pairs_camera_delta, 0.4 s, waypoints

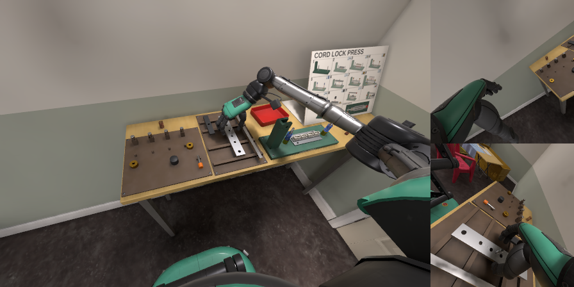R 62 -55 618, -6 64 77, -96 18 -22, 51, tips 15 14 124, 24 79 125, 6 80 126, -10 41 66, -21 39 59. L -425 -6 122, -4 64 77, 31 74 -60, 96, tips 15 12 123, 21 -106 124, 4 -106 125, -13 -107 122, -28 -104 102. Base. Head -18 42. Camera 480, 5 -64 -77

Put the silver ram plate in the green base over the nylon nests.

R: position x=+0 y=+13 z=+15 grip=-1 middle middle_x=+0 middle_y=+0 middle_z=+0 ring ring_x=+0 ring_y=+0 ring_z=+0 little little_x=+0 little_y=+0 little_z=+0 | L: position x=+0 y=+0 z=+0 | base forward=+0 left=+0 turn_left=+0.0
